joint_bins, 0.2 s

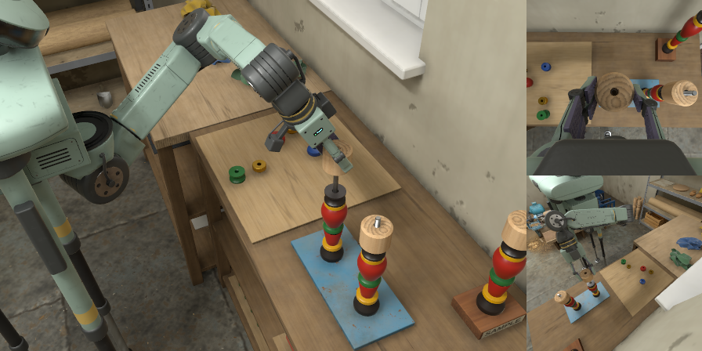R joints -21 117 65 108 87 102 95, 642 -275 317, 50 -4 -86, -8 -100 0, 54. Torso joints 595. Base. Camera 217 -881 953, 30 67 -68, 89 -46 -6

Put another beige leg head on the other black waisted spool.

128 126 130 131 130 126 126 97 128 128 128 128
